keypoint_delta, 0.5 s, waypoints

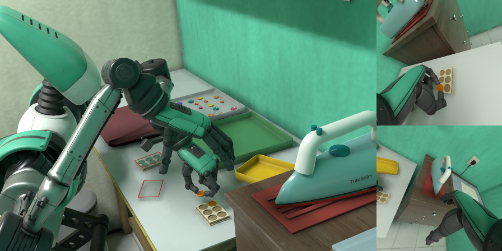R -36 425 765, 0 100 -1, 100 0 9, 96, tips 15 -12 123, 21 106 124, 4 106 125, -13 107 122, -28 104 102. L -39 666 1032, -1 100 2, -82 -2 58, 9, tips 18 -30 107, 18 -63 108, 6 -45 64, -10 -43 57, -21 -41 52. Base. Camera 1505, -5 41 91, 99 11 0

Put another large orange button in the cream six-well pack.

R500500501 L501514492508500493494499503t500498498i501503498m500500500r500500500l501500501 B500500500
